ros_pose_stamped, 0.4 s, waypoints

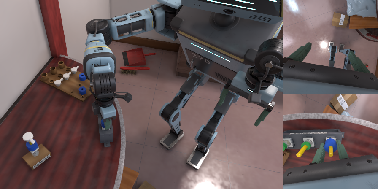R 583 -185 91, 0 -1 -100, 46 89 0, 33. L 380 206 297, 0 0 -100, 0 -100 0, 110. Base. Camera 961 229 805, -59 -40 -70, -63 77 9
right_pose: {position: {x: 0.5832, y: -0.1853, z: 0.0909}, orientation: {x: 0.235, y: 0.972, z: -0.002, w: 0.002}}
right_gripper: {position: 0.0331}
left_pose: {position: {x: 0.3797, y: 0.2058, z: 0.2972}, orientation: {x: 1.000, y: 0.000, z: 0.000, w: 0.000}}
left_gripper: {position: 0.1100}
base: {forward: 0.0000, left: 0.0000, turn_left: 0.000}

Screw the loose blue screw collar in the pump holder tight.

right_pose: {position: {x: 0.5830, y: -0.1851, z: 0.0893}, orientation: {x: 0.604, y: 0.797, z: -0.003, w: 0.002}}
right_gripper: {position: 0.0291}
left_pose: {position: {x: 0.3799, y: 0.2058, z: 0.2972}, orientation: {x: 1.000, y: 0.000, z: 0.000, w: 0.000}}
base: {forward: 0.0000, left: -0.0001, turn_left: 0.000}
